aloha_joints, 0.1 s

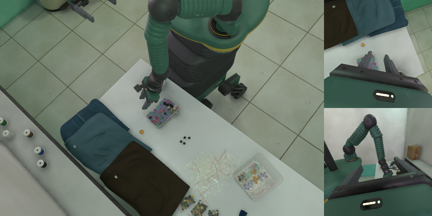R joints 45 38 23 106 51 99 32, 402 -137 525, -16 98 -7, 98 17 11, 110. L joints -9 50 -4 126 146 22 15, 470 115 160, 35 -20 -91, -45 -89 2, 44. Torso joints 653. Camera 675 660 1367, -19 -35 -92, -76 65 -9
[-0.157, 0.872, -0.067, 2.200, 2.556, 0.381, 0.260, 0.40, 0.791, 0.657, 0.402, 1.852, 0.888, 1.734, 0.555, 1.00, 0.653]

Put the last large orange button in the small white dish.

[-0.138, 0.947, -0.091, 2.057, 2.536, 0.290, 0.422, 0.40, 0.790, 0.662, 0.401, 1.850, 0.886, 1.732, 0.553, 1.00, 0.654]
